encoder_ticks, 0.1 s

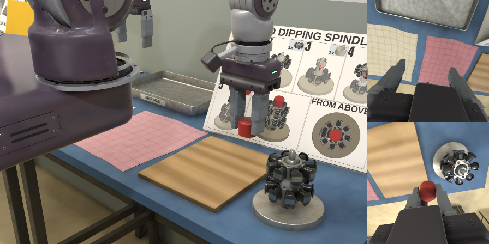R joints 8 16 41 106 1 17 -8, 365 -227 155, 0 1 -100, -2 -100 -1, 35. L joints 9 44 2 90 0 44 -9, 517 257 221, 0 0 -100, 0 -100 0, 94. Torso joints 776. Base. Camera -246 -645 466, 67 64 -38, 68 -73 -2
2133,2234,2512,3259,2063,2237,1960,35,2145,2549,2075,3073,2049,2544,1951,94,776,0,0,2048

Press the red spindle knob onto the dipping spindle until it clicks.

2217,2256,2491,3227,2049,2273,1891,25,2145,2549,2075,3073,2048,2543,1951,94,776,0,0,2048
